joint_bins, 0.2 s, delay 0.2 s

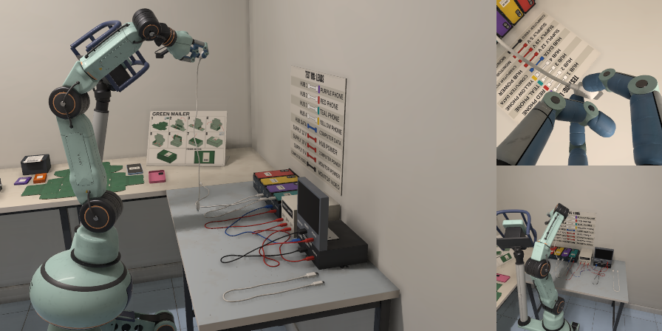R joints 13 -28 71 46 76 -38, 356 120 600, 72 53 -45, 36 26 89, 22, tips 0 28 100, 14 5 136, -14 5 136. Torso joints 74. Base. Camera 133 -1500 710, 22 93 -30, 97 -24 -2

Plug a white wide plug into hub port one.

101 135 128 96 99 150 14 128 128 128 128 128 128 128 128 128 128 128 128 128
